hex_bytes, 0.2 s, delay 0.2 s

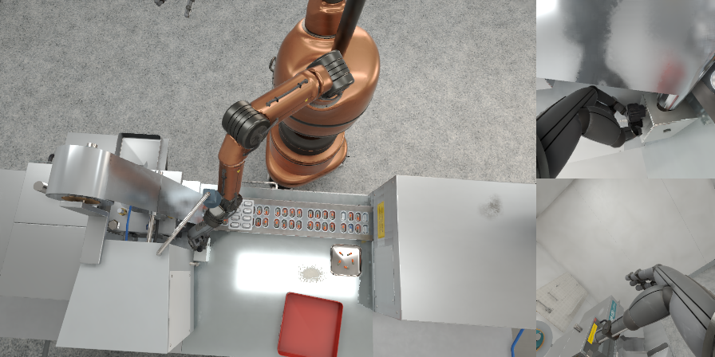R -245 801 697, -52 2 -85, -85 -1 52, 81, tips 13 -10 103, 18 89 104, 3 90 105, -11 90 102. L -210 1205 81, 1 72 -70, 96 19 21, 7, tips 12 -25 104, 14 -52 105, 6 -38 53, -9 -36 47. Camera 1275, 2 97 26, 100 -2 0

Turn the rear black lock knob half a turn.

8008008008008008000008008008008008008008008008008008008007F48037F9922847943C257FE84A7F57F87BA80080080D83A80080E830
